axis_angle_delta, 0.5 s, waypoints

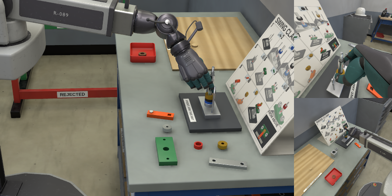R 713 -84 963, 54 14 -83, 25 -97 0, 19, tips 16 18 122, 15 71 123, 7 33 77, -8 29 70, -18 31 62. Camera 589 -1377 1661, -5 86 -50, 100 7 3

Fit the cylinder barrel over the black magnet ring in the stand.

position: -0.2 1.0 10.3; rotation: -0.07 0.28 0.96 3.4; gripper: 2.3; thumb: -0.1 0.1 0.0; index: -0.1 0.6 0.0; middle: -0.1 0.3 0.8; ring: -0.1 0.2 0.7; little: 0.0 0.2 0.8
